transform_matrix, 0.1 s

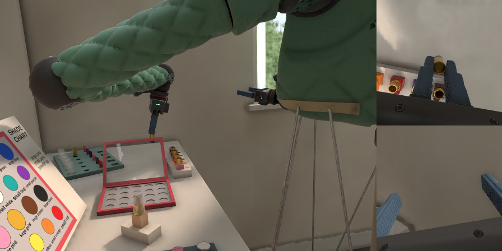R 510 -449 1004, 99 -2 17, -2 -100 1, 110. L 665 47 907, 17 20 -97, 71 -70 -1, 16. Base. Camera -110 883 1155, 57 -79 -20, -82 -58 -5
right matrix: -0.171 -0.020 0.985 0.510 0.016 -1.000 -0.018 -0.449 0.985 0.012 0.171 1.004; gripper: 0.110
left matrix: 0.679 0.713 0.173 0.665 0.686 -0.701 0.195 0.047 0.260 -0.014 -0.965 0.907; gripper: 0.016
base: 0.000 0.000 0.000

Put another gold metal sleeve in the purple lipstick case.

left matrix: 0.681 0.713 0.167 0.622 0.684 -0.701 0.203 0.025 0.262 -0.024 -0.965 0.906; gripper: 0.010
